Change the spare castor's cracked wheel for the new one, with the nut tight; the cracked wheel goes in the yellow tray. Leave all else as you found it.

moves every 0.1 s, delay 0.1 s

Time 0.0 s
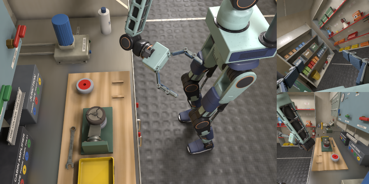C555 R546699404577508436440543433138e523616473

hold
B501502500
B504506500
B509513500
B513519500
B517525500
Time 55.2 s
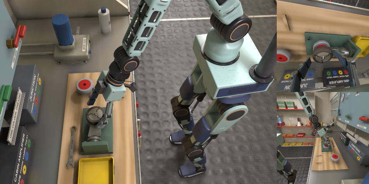C555 R459726385456587480541500409095e532590417

R500500500500500500460
R500500500500500500460
R500500500500500500460
R500500500500500500460
R500500500500500500490
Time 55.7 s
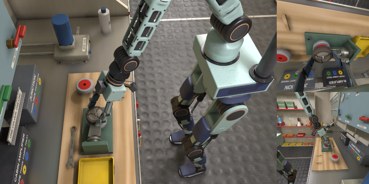C555 R459726385456587480541500409074e532590417

R500500500500500500490
R500500500500500500490
hold
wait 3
R500497500
R500494500
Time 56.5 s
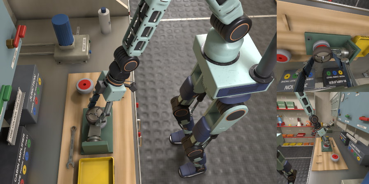C555 R459726385456588480541500409074e532590417

R500488500
R500484500
R500479500
R500476500
R500479500
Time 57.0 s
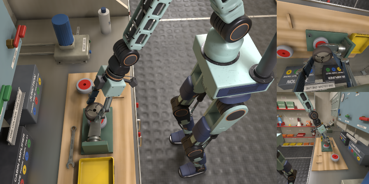C555 R459717385456587480541500409074e536586419

R500485500
R500493500
R499497500
hold
hold
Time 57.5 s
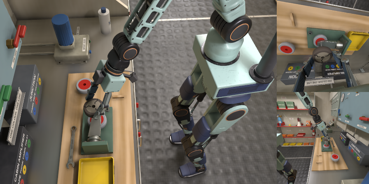C555 R459712385456587480541500409074e541583421

R501500492500499500500
R501500482500497500500
R502500468500495500500
R503500455500492500500
R503500448500491501500
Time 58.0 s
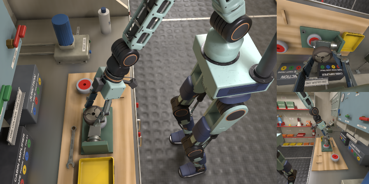C555 R460712375457588478546500411074e541584418

R503501445500491501500
R503504444499490500500
R503507445499490500500
R503509447499491500500
R504510452500492500500
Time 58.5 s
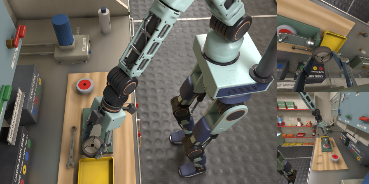C555 R461714345462588471561500421074e538591405

R503509465499494500500
R501506478499496501500
R500502490499497501500
hold
hold
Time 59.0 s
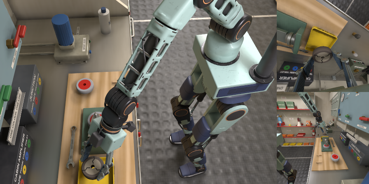C555 R462718331464587467568500427074e534597397

R500499501
hold
hold
R500506500
R499515500
R499526499
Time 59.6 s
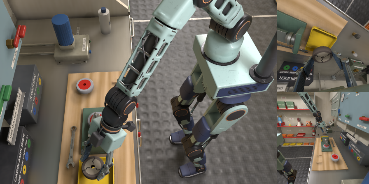C555 R462719331464587467568500427074e534597397

R499533499
R499533499
R500529500
R501522501
R501515500
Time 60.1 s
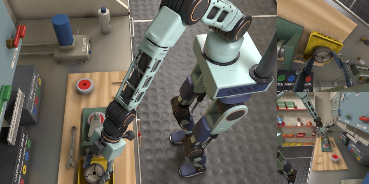C555 R462735331464587467568500427074e528606391

R500508500
R500504500
hold
hold
R500501500500500499510
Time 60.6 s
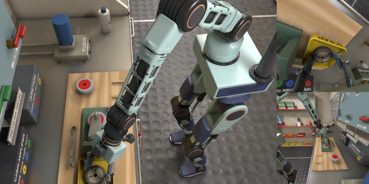C555 R462739331464587467568500427074e527609390

hold
R500500500
hold
R500498500
R500493500
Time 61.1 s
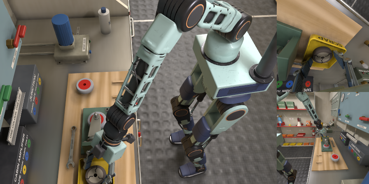C555 R462739331465588467568500427084e526609390

R500484500
R500470500
R499457501500501500500
R499453505500503500500
R498459510500505500503
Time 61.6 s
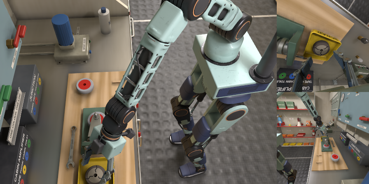C555 R462727331464587467567500426084e531602394

R496471523500508500500
R495484537500509500505
R494494547500509500500
R492498552501510500500
R492500553501510500500
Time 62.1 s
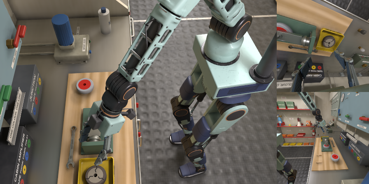C555 R460713346460587472557499418089e538591403

R493501554500509500503
R493500554500509500500
R493500553500510500500
R493500553501510500500
R493500553501509500504
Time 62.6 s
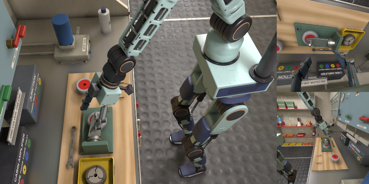C555 R456713375455587479541499409092e539586415

R493500554500509500500
R493500554500510500500
R493500554501510500500
R493500552501510500503
R493502551500510500500
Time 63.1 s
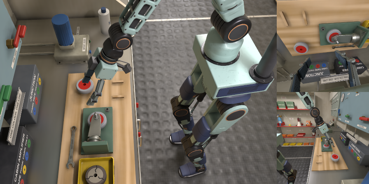C555 R452713405452587488524500403096e538584426

R494505548500509500500
R495514539500507500500
R497522524500505501500
R498524512501503500500
R499518504
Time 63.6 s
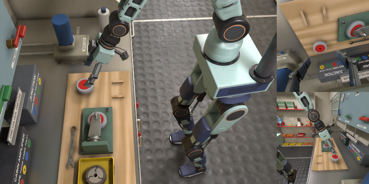C555 R449719427451587495509499400099e533586436

R500509500
hold
hold
hold
R498505500
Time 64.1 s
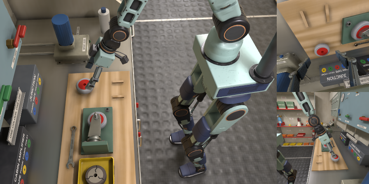C555 R449724428451587496508500400099e529589435

R495510500
R491518500
R489523500
R489524500
R491520500
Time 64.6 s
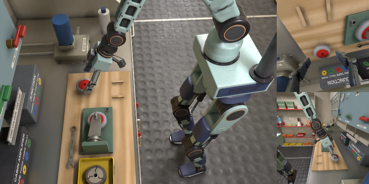C555 R445731428451587496508500400099e522594434

R494511500
R497505500
R499502500
hold
hold
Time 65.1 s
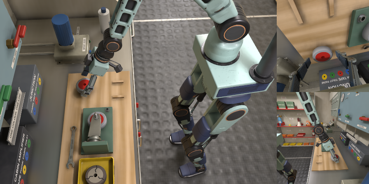C555 R442737428451587496508500400099e517598434

hold
R500499500500500500460
R500500500500500500460
R500500500500500500460
R500500500500500500460
R500500500500500500460
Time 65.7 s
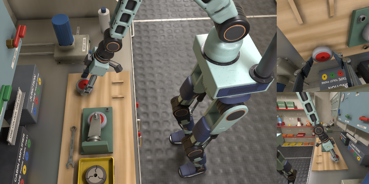C555 R442737428451587496508500400074e517598434

R500500500500500500490
R500500500500500500490
R500500500500500500490
hold
hold
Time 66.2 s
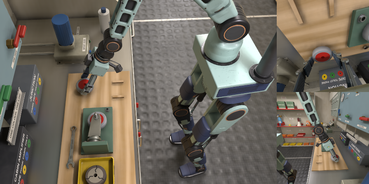C555 R442737428451587496508500400074e517598434

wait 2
R501494499
R501486497
R503475490500497500500
R506467483500494500500
R510463476500493500500
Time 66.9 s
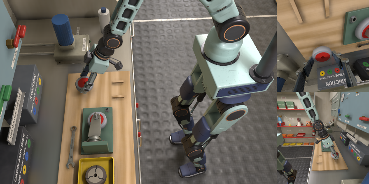C555 R443729425451587495511500401074e521595434

R512464469500492500500
R513469464500491500500
R514475461500490500500
R516485458500491500500
R517493456499491500500
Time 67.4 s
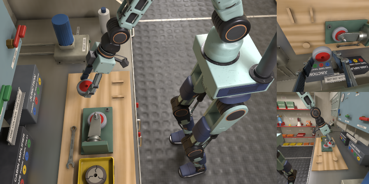C555 R451713407452587487527501404074e536584431

R516498456499492500500
R515500460500492500500
R512500469500494500500
R507500482500496500500
R503500492
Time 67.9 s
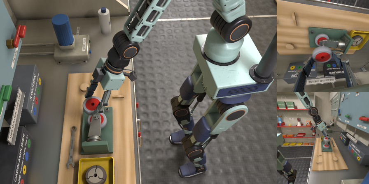C555 R459712386454587481540500408074e541583422

hold
hold
R500500500
hold
R500503500
R500508500
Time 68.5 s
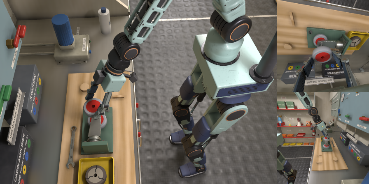C555 R459712385455587480541500409074e541583422

R500512500
R501514500
R501513500
R500510500
R500507500
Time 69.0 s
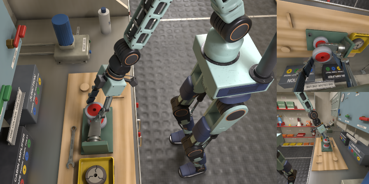C555 R459719385455587480541500409074e537586419

R500507500
R500505500
R500504501
hold
hold
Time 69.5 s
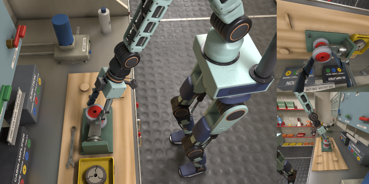C555 R459722385455587480541500409074e535588418

hold
R500502500
R500505500
R500508500
R500509500
R500507500
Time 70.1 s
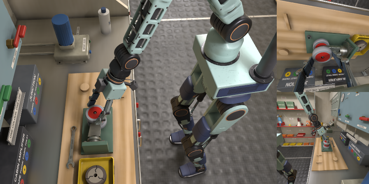C555 R459724385455587480541500409074e533589417

R500504500
hold
hold
R500500500500500500518
hold
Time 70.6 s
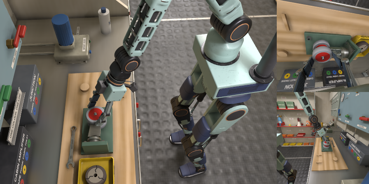C555 R459726385455587480541500409074e532590417

hold
hold
R500499500
R502496501
R505491502500500500495
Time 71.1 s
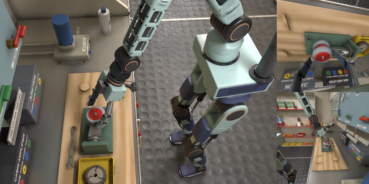C555 R459726385455587480541500409092e532590417

R508485505501497497500
R510482508503492494473
R509486513507486489500
R508493517510481485461
R508498519512477482500
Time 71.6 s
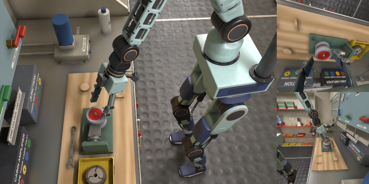C555 R463719389465591480551501414069e535586426

R508501520514475482470
R507509516514478485500
R505518512512482489500
R503521506508489493500
R501518503503495497500
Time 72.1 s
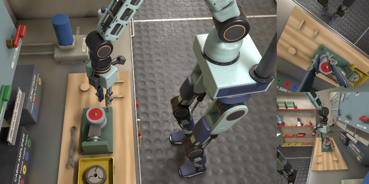C555 R467722398497600497581500441026e524592432

R500511500501498500500
hold
hold
hold
R500504500
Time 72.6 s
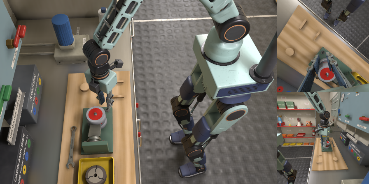C555 R467727398500600500584500445025e521596430

R501509500
R501516501
R501521502
R500520501
R500515500
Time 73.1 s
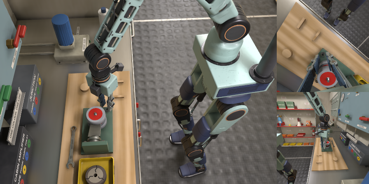C555 R468733399500600500584500445026e518599429

R500509500
R500505500
hold
hold
hold
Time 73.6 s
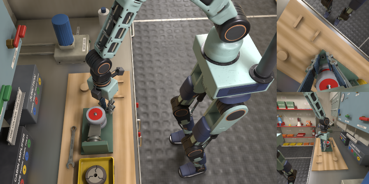C555 R468738399500600500584500445025e515601428

R500500500500499500474
hold
R500500500500500500500
hold
hold
hold
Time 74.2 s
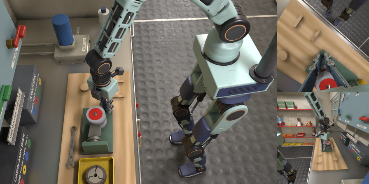C555 R468738399500600500584500446012e515601428

hold
hold
hold
hold
R500493500
R500485500
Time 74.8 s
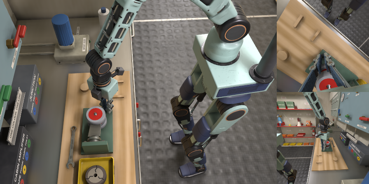C555 R468738399500600500584500446012e515601428

R500472500500499500500
R500463500500496499500
R500462500500486499500
R500468500500476500500
R499476500500465500500
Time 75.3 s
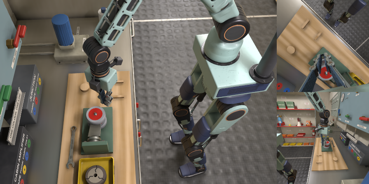C555 R468723399500600500589500454012e523594432

R499482499500458500500
R498488496499454499500
R495492493499453499500
R492496490499454500500
R492499487500453500500
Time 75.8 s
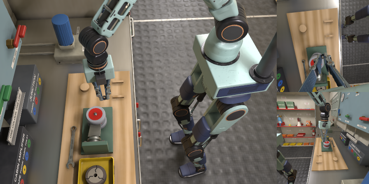C555 R466714397500600500596500529012e524593439

R491500486500453501500
R490501486499453501500
R491500487499453500500
R491500487499454500500
R491503487499456500500
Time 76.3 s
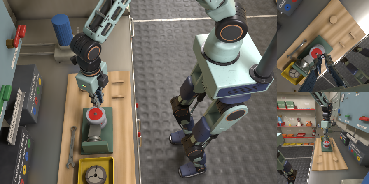C555 R462713390500600500537500593012e516599442

R493506489499460500500
R495510493500470500500
R497513496500481501500
R500511498499492501500
R501507499
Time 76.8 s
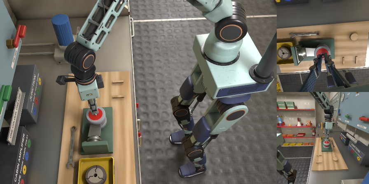C555 R458717385500600500475500597012e509607443

R500502500500500500500
hold
R500500500
hold
hold
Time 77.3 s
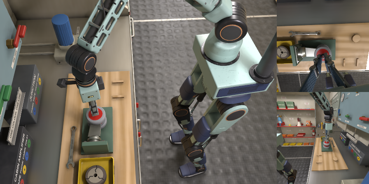C555 R458719385500600500473500596012e509608443

hold
R500501500
R500503500
R500504500
R500504500
R500504500
hold
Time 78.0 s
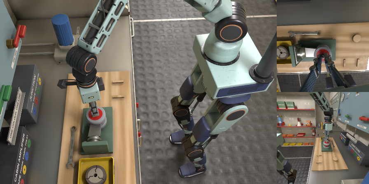C555 R458721385500600500473500596012e508608443

hold
R500501500500524499500
R500501500500549499500
R501501500501559500500e507491485
R501501500501560500500
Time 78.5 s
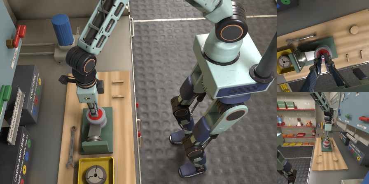C555 R458721385500600499508501600012e509607440

R501501500501560500500
R501501500501560499500
R500501500501559499500
R500501500501560499500
R500501500501560500500
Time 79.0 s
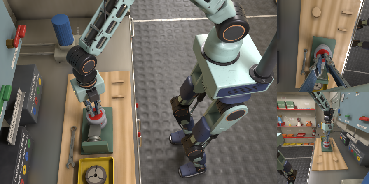C555 R458721385500600499593500536012e514602432

R500501500502559500500
R500501500501560499500
R500501500501560499500
R500501500501559500500
R500501500501560500500
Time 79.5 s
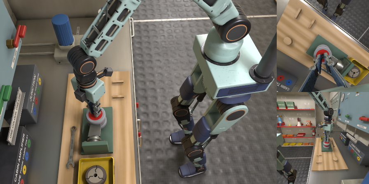C555 R459721385500600499573500431012e518599422

R500501500501559500500
R499501500501559500500
R499501500501560499500
R499501501502560499500
R500501501502560500500
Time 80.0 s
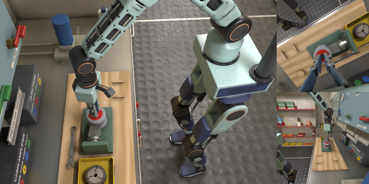C555 R459721385500600499470499405012e523598413

R500500501502559501500
R500500501501559500500
R500500501501559500500
R500500501502559500500e506503485
R500500501502559500500
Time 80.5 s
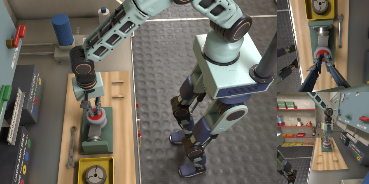C555 R459721384500600499401500486012e527599403

R500500502501560500500
R500500502501560500500
R500500501501559500500
R501500501501556500500
R501500501501534500500
